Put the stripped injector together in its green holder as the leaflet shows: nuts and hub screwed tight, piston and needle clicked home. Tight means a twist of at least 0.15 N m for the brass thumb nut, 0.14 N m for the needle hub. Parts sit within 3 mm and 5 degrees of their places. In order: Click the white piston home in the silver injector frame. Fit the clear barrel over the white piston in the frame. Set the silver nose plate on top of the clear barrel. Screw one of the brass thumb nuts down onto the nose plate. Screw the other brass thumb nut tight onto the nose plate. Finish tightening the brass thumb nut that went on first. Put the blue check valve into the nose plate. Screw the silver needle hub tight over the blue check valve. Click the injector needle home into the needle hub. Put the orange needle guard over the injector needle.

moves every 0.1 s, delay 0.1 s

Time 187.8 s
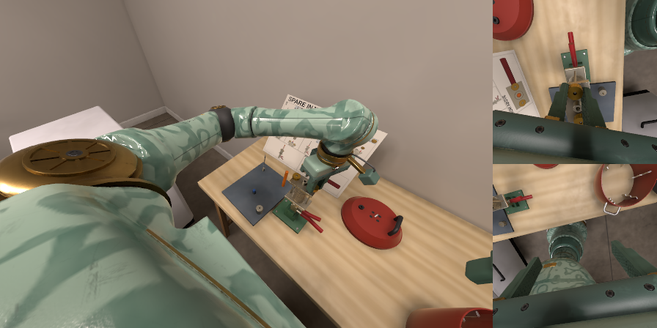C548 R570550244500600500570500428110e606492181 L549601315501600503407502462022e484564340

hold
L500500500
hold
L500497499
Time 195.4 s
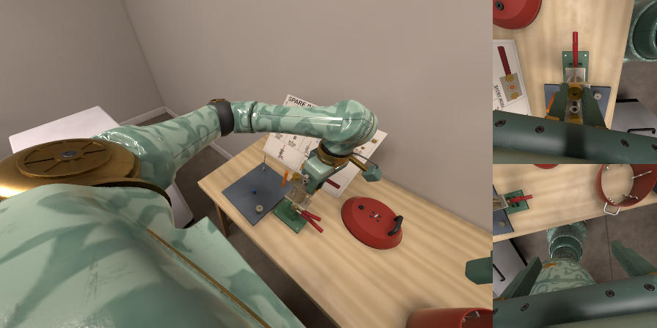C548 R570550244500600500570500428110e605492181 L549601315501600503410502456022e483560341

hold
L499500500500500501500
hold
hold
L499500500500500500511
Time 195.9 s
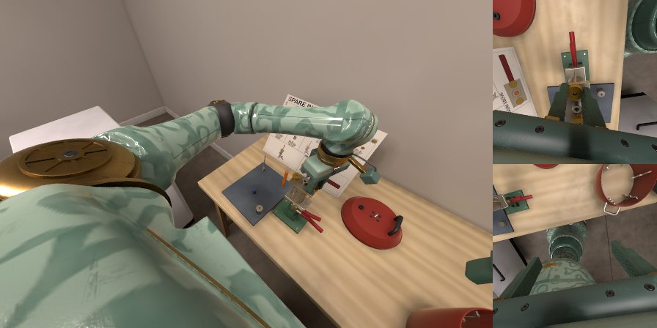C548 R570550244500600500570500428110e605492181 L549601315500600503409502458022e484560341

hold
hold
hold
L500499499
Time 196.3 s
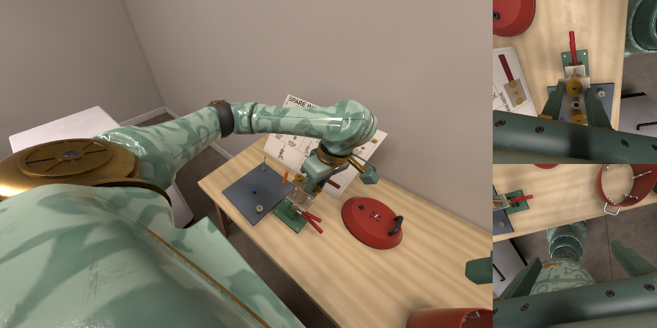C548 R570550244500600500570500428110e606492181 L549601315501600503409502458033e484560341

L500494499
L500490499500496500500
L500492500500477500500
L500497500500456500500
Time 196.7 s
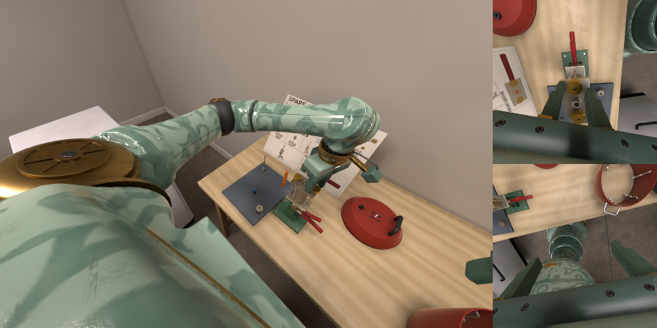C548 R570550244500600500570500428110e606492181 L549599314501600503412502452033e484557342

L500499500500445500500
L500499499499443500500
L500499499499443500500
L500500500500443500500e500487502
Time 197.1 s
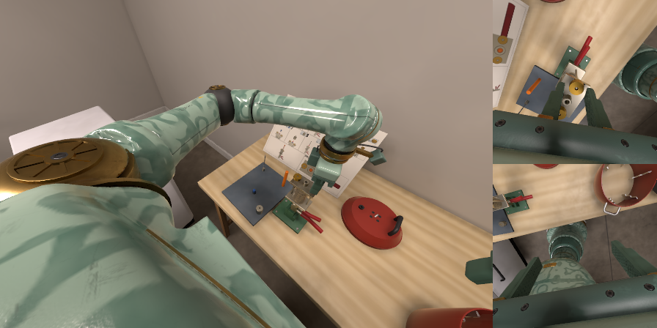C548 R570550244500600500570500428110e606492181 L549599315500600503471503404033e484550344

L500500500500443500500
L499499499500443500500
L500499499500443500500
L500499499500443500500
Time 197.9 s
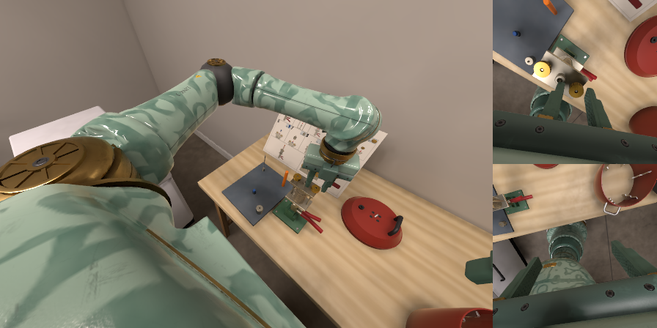C548 R570550244500600500570500428110e606492181 L549599315500600503598500481033e485537344

L499499499499443500500
L499499500499443500500
L500500500500443500500
L500500500500443500500e502488498
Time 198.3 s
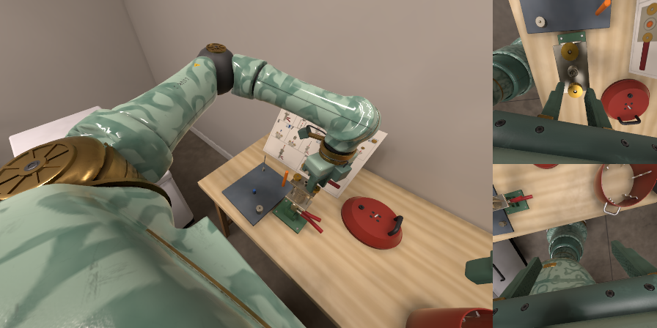C548 R570550244500600500570500428110e606492181 L549599315501600503580498560033e485530343

L500499500500443500500
L500499499499443500500
L500499499499443500500
L500500499500443500500
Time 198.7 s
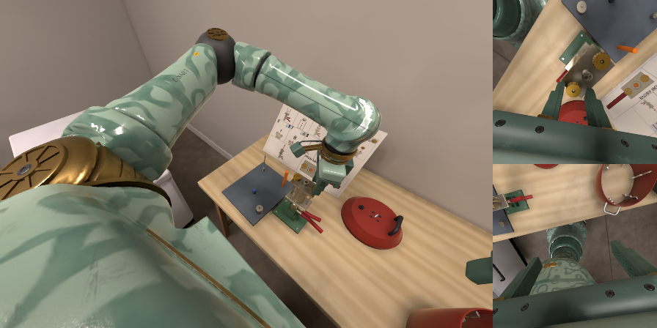C548 R570550244500600500570500428110e605492181 L549599315500600503509497600033e486524342

L500500500500443500500
L500499500500443499500
L499499499500443499500
L499500499500443500500
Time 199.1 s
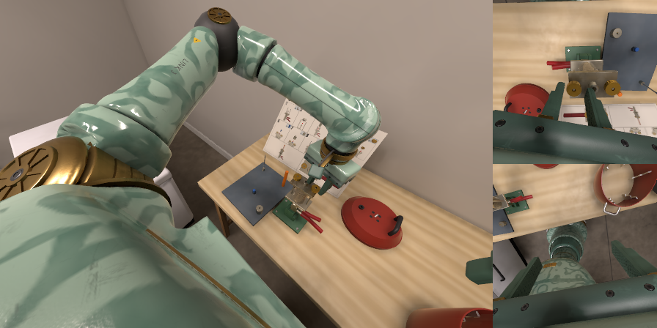C548 R570550244500600500570500428110e605492181 L549599315500600503433498574033e488516339

L500500499499443500500
L500500500500447499500
L500504500500466499500
L499508499500487500500
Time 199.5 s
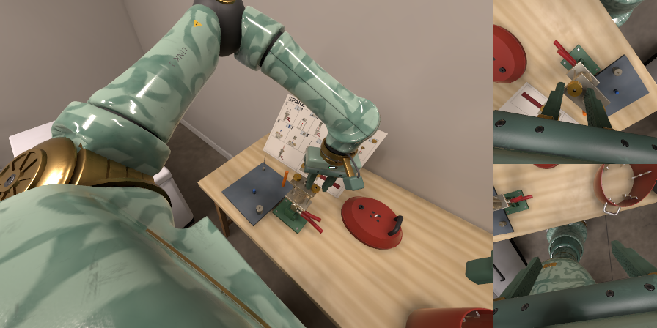C548 R570550244500600500570500428110e605492181 L549599315500600503400500505033e490510336

L499507499
hold
L500500500
hold
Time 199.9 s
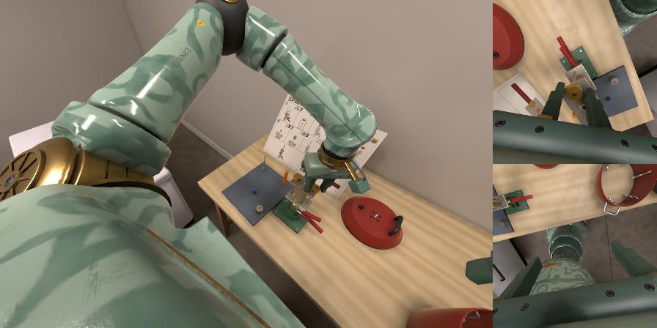C548 R570550244500600500570500428110e605492181 L549601315500600503400500500033e491511336

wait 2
L500499500500500500485
hold
L500499500
hold
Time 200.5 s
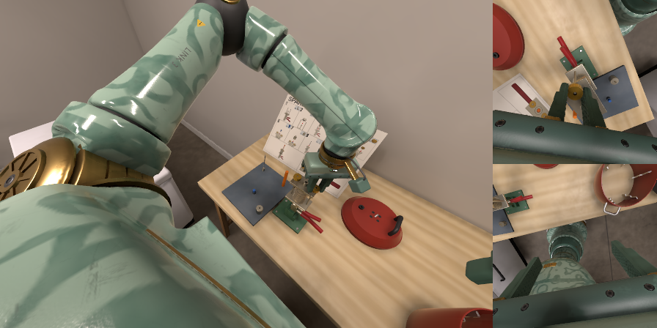C548 R570550244500600500570500428110e605492181 L549601315500600503400500500022e491511336

L500499500500504500500
L500499500500522500500
L500499500500542500500
L499499500500552500500
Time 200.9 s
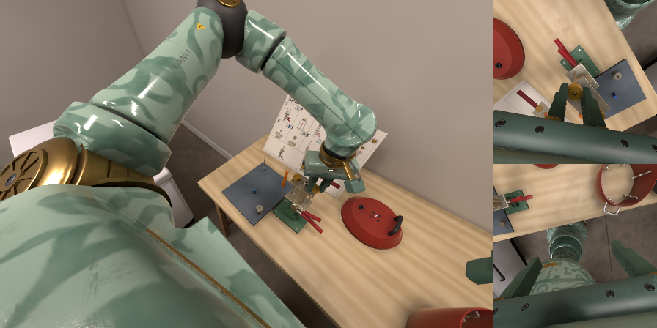C548 R570550244500600500570500428110e605492181 L549601315500600503405499531022e490514338

L499499500500553500500
L499500500500554500500
L500500500500554500500
L500500500501554500500
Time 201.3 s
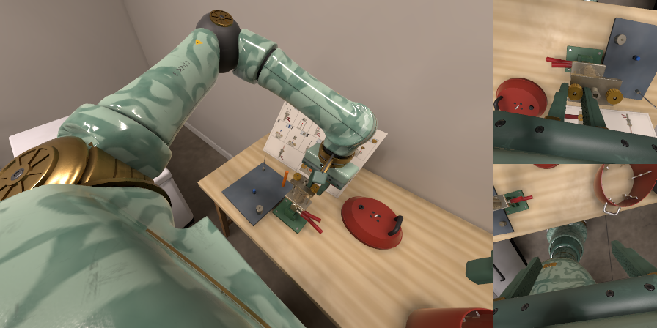C548 R570550244500600500570500428110e605492181 L549601315501600502455498589022e487522341

L499500501501554500500
L499500501501554501500
L499500501501554501500
L500500500501554501500
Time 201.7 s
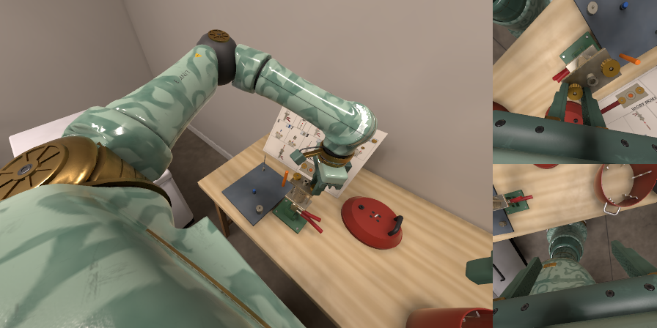C548 R570550244500600500570500428110e605492181 L549601315500600503531497595022e486528343

L500500500501555500500
L499500500500555500500
L499500500500554500500
L499500500500554500500
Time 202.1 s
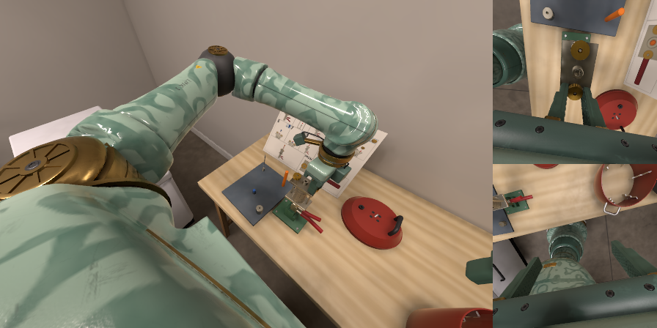C548 R570550244500600500570500428110e605492181 L549601315501600502590498544022e485535344

L499500500501554500500
L499500500501555500500
L500500500501554501500
L500500500500554501500
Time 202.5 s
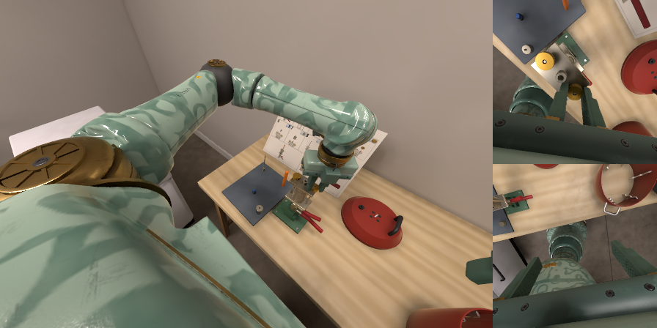C548 R570550244500600500570500428110e606492181 L549601315501600503594500467022e484541344

L499500500500554501500
L499500500500554500500
L499500500500554500500
L499500500501555500500e500510499
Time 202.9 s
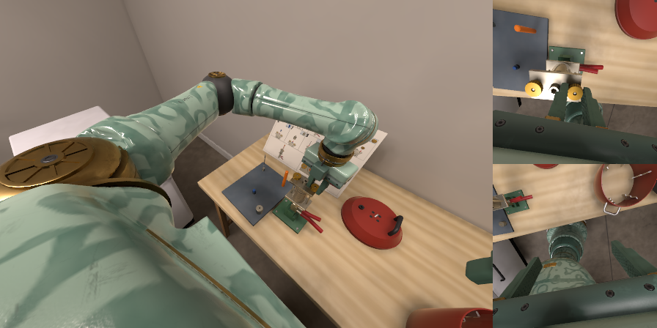C548 R570550244500600500570500428110e605492181 L549601315500600502543502410022e484547344

L499500500501555500500
L499500500501554500500
L499500500501554500500
L499500500500554500500
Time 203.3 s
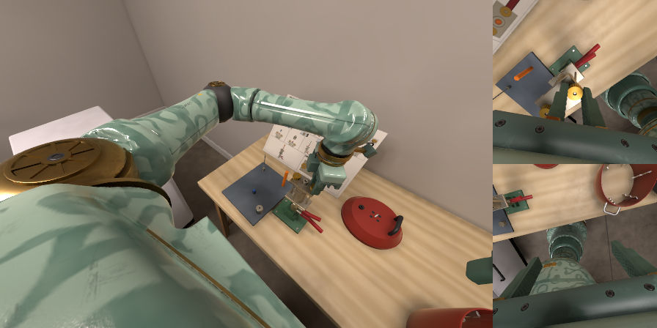C548 R570550244500600500570500428110e605492181 L549601315501600503466503406022e483552343

L500500500500551501500
L500500500500533501500
hold
L499500500
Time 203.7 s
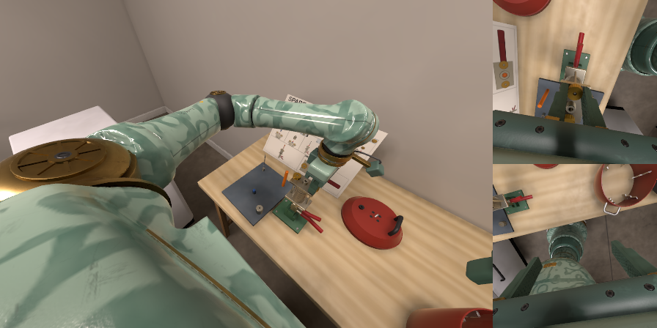C548 R570550244500600500570500428110e605492181 L549601315500600503426502433022e484555342

hold
L499500500500500500511
hold
hold
hold
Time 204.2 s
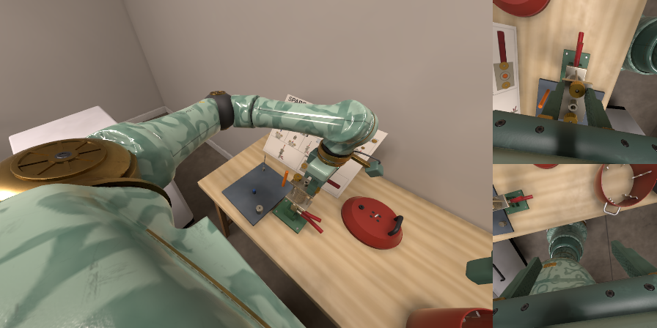C548 R570550244500600500570500428110e605492181 L549601315500600503426502433033e484555342

L500499499500496500500
L500495499500475500500
L500491500500453500500
L500492500500442500500
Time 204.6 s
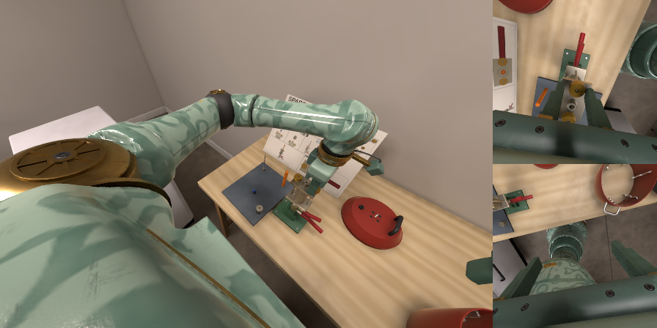C548 R570550244500600500570500428110e605492181 L549600315500600503444502417033e484551343

L500496499500440500500
L500499499500439500500
L500499500500439500500
L500499500500439500500
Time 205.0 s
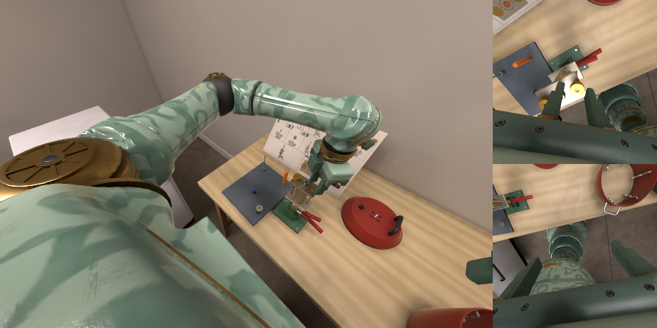C548 R570550244500600500570500428110e605492181 L549599315500600503528503404033e484543344

L499499499500439499500
L500500499500439499500e500488500
L500500500499440500500
L500499500499439500500
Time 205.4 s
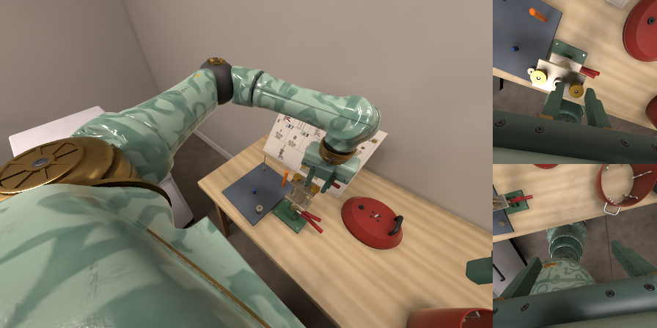C548 R570550244500600500570500428110e606492181 L549599315501600503592501461033e484537344

L500499499500439500500
L500499499500439500500
L500500499500440500500
L499500500500440500500
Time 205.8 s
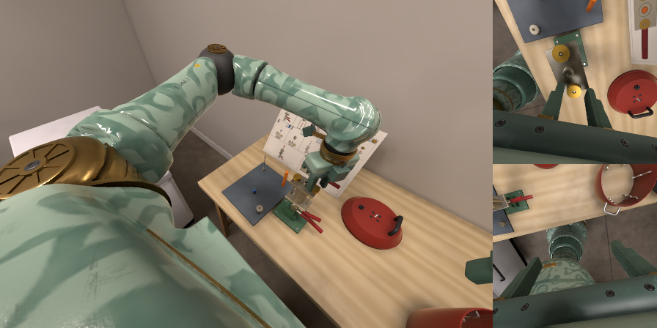C548 R570550244500600500570500428110e606492181 L549599315500600503589498546033e486530343

L499499500499439500500
L500499499499439499500
L500500499500443499500
L500505499500464500500
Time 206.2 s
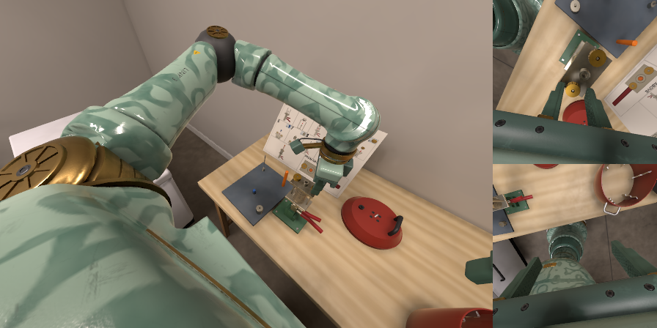C548 R570550244500600500570500428110e606492181 L549599315501600503520497598033e487523342

L500508500
L500507500500498500500
hold
hold
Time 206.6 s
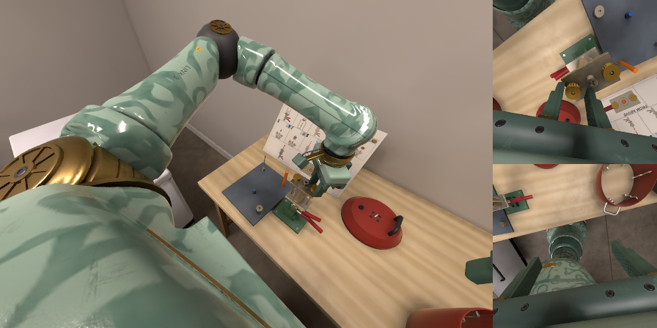C548 R570550244500600500570500428110e605492181 L549602315500600503498497600033e487523341

hold
L499499498
L500498497500500500480
L500498498
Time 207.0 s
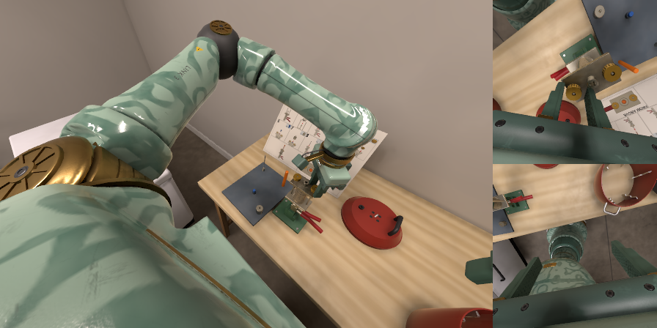C548 R570550244500600500570500428110e606492181 L549602314500600503499497600022e488523341

hold
hold
L500499499500503500500
L500499499500515500500
L500499500500529500500
